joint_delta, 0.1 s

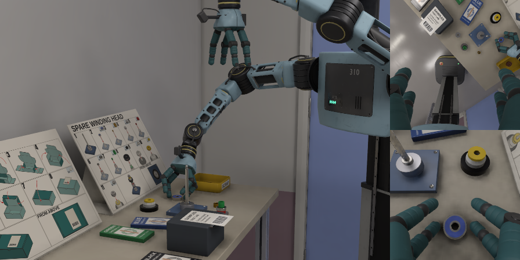R joints 83 74 -120 92 -45 20 -155, 512 -342 27, 49 45 -74, 67 -74 0, 42, tips 19 -30 131, 19 29 131, -19 29 131, -19 -29 131. L joints 129 -16 -103 32 -49 109 -39, 470 -72 458, 0 0 -100, 0 -100 0, 112, tips 19 66 131, 19 -66 131, -19 -66 131, -19 66 131. Torso joints 777. Base. Camera 1129 1090 498, -43 -89 -17, -90 43 -1

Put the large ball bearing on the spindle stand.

R495498506495508506489478t500510500i500489500m500489500r500511500 B500500500
